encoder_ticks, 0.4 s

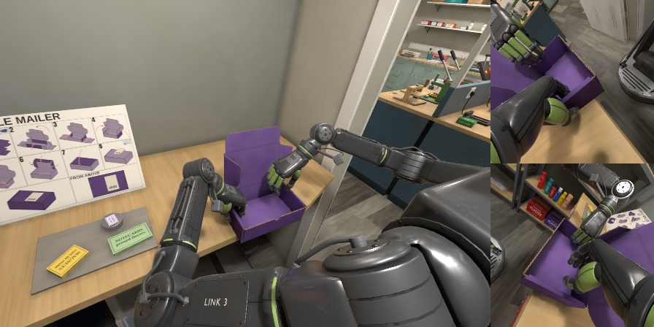R joints 61 23 -63 88 86 -69 -42, 465 19 953, 3 6 -100, -9 99 6, 26, tips 15 26 124, 21 67 125, 4 67 125, -12 68 121, -28 70 109. L joints 35 39 -32 93 80 -86 -62, 453 200 890, 2 4 -100, 1 100 4, 4, tips 16 -39 122, 20 -58 125, 4 -58 124, -12 -56 121, -27 -57 109. Torso joints 472. Base. Camera 8 404 1454, 73 -37 -58, -39 -91 10
2738,2308,1327,3054,3031,1259,1575,26,15,26,124,21,67,125,4,67,125,-12,68,121,-28,70,109,2445,2495,1686,3101,2962,1067,1346,4,16,-39,122,20,-58,125,4,-58,124,-12,-56,121,-27,-57,109,472,0,0,2048

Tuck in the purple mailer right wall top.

2739,2341,1346,3059,3062,1234,1546,26,15,26,124,21,68,125,4,67,125,-12,68,121,-28,70,109,2437,2490,1672,3083,2948,1070,1338,0,19,-66,109,20,-43,119,5,-51,122,-12,-54,120,-27,-57,109,472,0,0,2048
